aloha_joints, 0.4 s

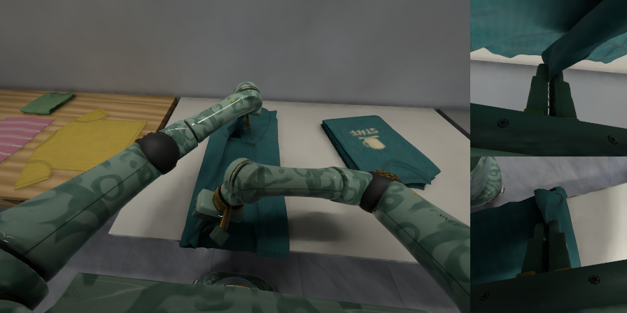R joints 67 14 -84 118 94 -79 116, 269 105 47, -26 53 -81, 0 84 55, 4. L joints 75 -4 -61 51 38 -78 68, 735 11 86, 71 3 -70, 6 99 10, 4. Torso joints 280. Base. Camera 165 6 488, 62 5 -78, 8 -100 0
[1.312, -0.064, -1.058, 0.885, 0.667, -1.363, 1.187, 0.04, 1.166, 0.248, -1.474, 2.057, 1.632, -1.387, 2.018, 0.03, 0.280, 0.000, 0.000, 0.000]

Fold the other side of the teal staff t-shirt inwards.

[1.326, -0.178, -1.096, 0.671, 0.633, -1.236, 1.112, 0.06, 1.119, 0.325, -1.464, 2.092, 1.612, -1.346, 1.936, 0.06, 0.280, 0.000, 0.000, 0.000]
